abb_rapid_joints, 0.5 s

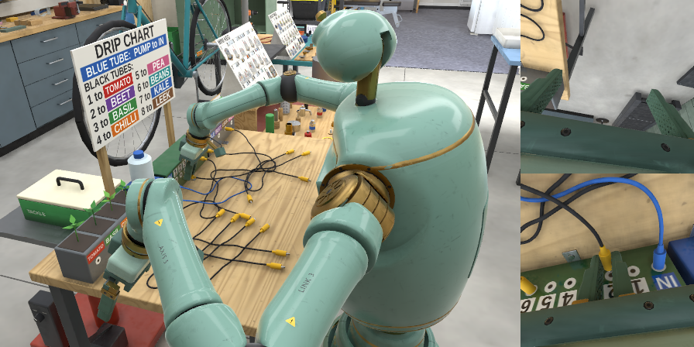R joints 100 38 -96 87 98 -83 76, 634 -213 50, 31 1 -95, -1 100 1, 13. L joints 58 82 -32 132 109 -104 79, 459 360 166, 43 -1 -90, 0 100 -1, 110. Torso joints 230. Base. Camera 63 799 692, 28 -83 -49, -95 -31 -2
T_ROB_R: MoveAbsJ [99.7,38.4,-96.0,87.4,97.9,-83.2,76.0], vmax, fine, tool0;
T_ROB_R: g_MoveTo 12.5;
T_ROB_L: MoveAbsJ [57.8,81.6,-31.8,131.9,109.2,-104.1,78.6], vmax, fine, tool0;
T_ROB_L: g_MoveTo 110.0;
Set_torso [230.5];
Set_base [0.0,0.0,0.0];

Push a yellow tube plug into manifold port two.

T_ROB_R: MoveAbsJ [99.6,35.5,-96.4,81.0,98.7,-81.5,72.1], vmax, fine, tool0;
T_ROB_R: g_MoveTo 0.0;
T_ROB_L: MoveAbsJ [57.6,81.1,-32.1,131.5,108.7,-104.2,78.5], vmax, fine, tool0;
Set_torso [232.2];
Set_base [-0.1,0.0,0.0];
